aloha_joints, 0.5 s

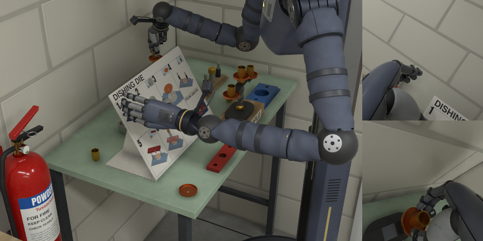R joints 5 19 13 102 -16 -95 62, 445 -490 174, -1 0 -100, 19 -98 0, 32, tips 14 23 124, 23 70 125, 7 70 126, -10 40 66, -22 39 59. L joints -9 42 -23 113 19 7 82, 477 133 303, 36 -91 -18, -90 -29 -32, 96, tips 15 12 123, 21 -106 124, 4 -106 125, -13 -107 122, -28 -104 102. Torso joints 944. Base. Camera 447 1398 989, -4 -86 -51, -100 6 -2
[-0.160, 0.725, -0.396, 1.977, 0.334, 0.123, 1.439, 1.00, 0.015, 0.012, 0.123, 0.021, -0.106, 0.124, 0.004, -0.106, 0.125, -0.013, -0.107, 0.122, -0.028, -0.104, 0.102, 0.094, 0.336, 0.228, 1.774, -0.287, -1.665, 1.085, 0.34, 0.014, 0.023, 0.124, 0.023, 0.070, 0.125, 0.007, 0.070, 0.126, -0.010, 0.040, 0.066, -0.022, 0.039, 0.059, 0.944, 0.000, 0.000, 0.000]

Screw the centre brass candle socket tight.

[-0.158, 0.726, -0.397, 1.975, 0.335, 0.123, 1.440, 1.00, 0.015, 0.012, 0.123, 0.021, -0.106, 0.124, 0.004, -0.106, 0.125, -0.013, -0.107, 0.122, -0.028, -0.104, 0.102, -0.108, 0.509, 0.275, 1.869, 0.141, -1.343, 0.661, 0.19, 0.015, 0.029, 0.123, 0.023, 0.067, 0.125, 0.006, 0.066, 0.124, -0.010, 0.040, 0.065, -0.022, 0.039, 0.058, 0.944, 0.000, 0.000, 0.000]
